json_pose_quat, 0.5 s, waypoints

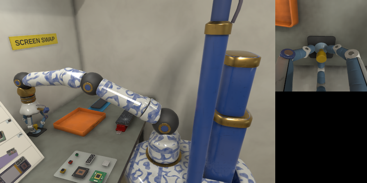R 699 48 29, 5 0 -100, 51 86 3, 30, tips 0 -25 146, 19 11 146, -19 11 146. Base. Camera 18 598 505, 24 -90 -38, -97 -25 -1
{"arm": {"position": [0.699, 0.048, 0.029], "rotation": [0.022, 0.262, 0.965, 0.007], "gripper": 0.030, "thumb": [0.000, -0.025, 0.146], "index": [0.019, 0.011, 0.146], "middle": [-0.019, 0.011, 0.146]}, "base": [0.000, 0.000, 0.000]}

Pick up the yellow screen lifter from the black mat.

{"arm": {"position": [0.699, 0.048, 0.026], "rotation": [0.021, 0.262, 0.965, 0.005], "gripper": 0.029, "thumb": [0.000, -0.021, 0.147], "index": [0.019, 0.011, 0.147], "middle": [-0.019, 0.010, 0.147]}}
